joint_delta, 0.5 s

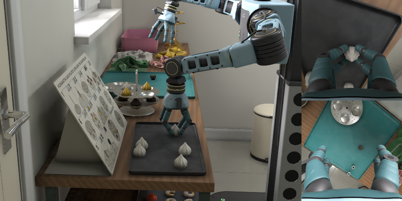R joints 96 82 -83 116 96 -81 90, 461 -313 221, 28 19 -94, 57 -82 0, 112, tips 18 -66 131, 19 66 131, -19 66 132, -19 -66 131. L joints 63 85 -82 113 -100 73 -135, 387 386 25, 1 0 -100, -96 -26 0, 14, tips 19 15 130, 19 -15 130, -19 -16 130, -19 16 131. Torso joints 650. Base. Camera 400 1782 564, 5 -95 -30, -100 -5 1

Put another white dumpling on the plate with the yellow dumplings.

R500500500499500500500499i500500500m500499500r500500500 L539446537517514581560486t500497499i500505498m500506498r500494498 B500500500
